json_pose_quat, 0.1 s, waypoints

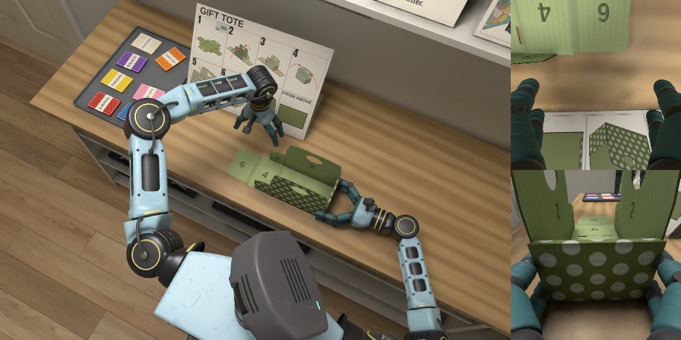R 455 -42 833, 2 99 -17, 100 -2 0, 105, tips 18 -59 131, 19 62 131, -19 61 131, -19 -58 131. L 546 228 880, -1 -1 -100, 0 100 -1, 112, tips 19 66 131, 19 -65 131, -19 -67 132, -19 66 131. Base. Camera -18 -29 1929, 38 18 -91, 45 -89 1
{"right": {"position": [0.455, -0.042, 0.833], "rotation": [0.453, -0.544, -0.536, -0.460], "gripper": 0.105, "thumb": [0.018, -0.059, 0.131], "index": [0.019, 0.062, 0.131], "middle": [-0.019, 0.061, 0.131], "ring": [-0.019, -0.058, 0.131]}, "left": {"position": [0.546, 0.228, 0.880], "rotation": [0.007, 0.002, -1.000, 0.003], "gripper": 0.112, "thumb": [0.019, 0.066, 0.131], "index": [0.019, -0.065, 0.131], "middle": [-0.019, -0.067, 0.132], "ring": [-0.019, 0.066, 0.131]}, "base": [0.000, 0.000, 0.000]}

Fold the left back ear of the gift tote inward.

{"right": {"position": [0.454, -0.042, 0.833], "rotation": [0.447, -0.549, -0.535, -0.461], "gripper": 0.090, "thumb": [0.018, -0.024, 0.133], "index": [0.019, 0.007, 0.129], "middle": [-0.019, 0.005, 0.128], "ring": [-0.019, -0.002, 0.125]}, "left": {"position": [0.538, 0.225, 0.839], "rotation": [0.001, -0.011, -1.000, 0.000], "thumb": [0.019, 0.066, 0.132]}, "base": [0.000, -0.001, -0.001]}
